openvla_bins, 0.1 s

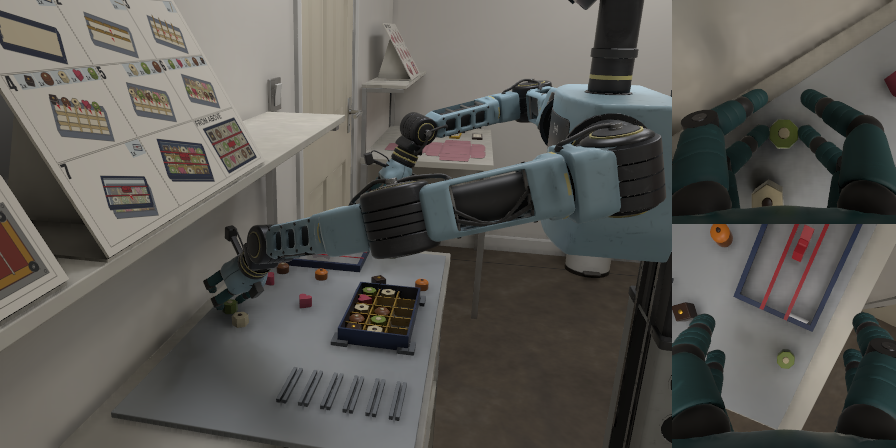R 97 -24 1392, -42 88 21, -20 -31 93, 112, tips 19 -66 131, 19 66 131, -19 66 131, -19 -66 131. L -215 137 1153, -48 47 74, 76 -20 62, 27, tips 19 21 131, 19 -21 131, -19 -21 131, -19 21 131. Base. Camera 1364, 1 -95 -32

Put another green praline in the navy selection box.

128 128 128 128 128 128 255 128 128 128 128 128 128 128 128 128 128 128 128 128 128 128 128 128 128 44 128 128 128 128 129 128 128 130 127 128 126 127 128 128 128
